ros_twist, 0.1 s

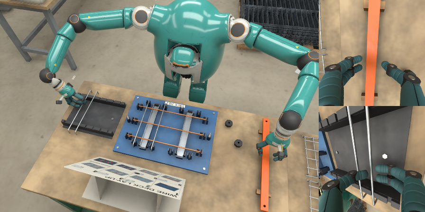R 419 -484 27, 0 50 -87, -1 -87 -50, 15, tips 0 -16 129, 12 15 131, -12 15 130. L 486 465 58, 16 0 -99, 0 -100 0, 44, tips 0 31 145, 12 -30 147, -12 -30 147. Base. Camera 1001 147 1045, -54 -18 -82, -26 96 -4

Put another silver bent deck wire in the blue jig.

right_twist: {linear: {x: 0.000, y: -0.004, z: -0.010}, angular: {x: 0.00, y: 0.00, z: 0.00}}
right_gripper: {position: 0.005}
right_thumb: {thumb_x: 0.000, thumb_y: 0.000, thumb_z: 0.000}
right_index: {index_x: 0.000, index_y: 0.000, index_z: 0.000}
right_middle: {middle_x: 0.000, middle_y: 0.000, middle_z: 0.000}
left_twist: {linear: {x: 0.000, y: 0.000, z: 0.000}, angular: {x: 0.00, y: 0.00, z: 0.00}}
left_gripper: {position: 0.044}
left_thumb: {thumb_x: 0.000, thumb_y: 0.000, thumb_z: 0.000}
left_index: {index_x: 0.000, index_y: 0.000, index_z: 0.000}
left_middle: {middle_x: 0.000, middle_y: 0.000, middle_z: 0.000}
cmd_vel: {linear: {x: 0.000, y: 0.000}, angular: {z: 0.00}}
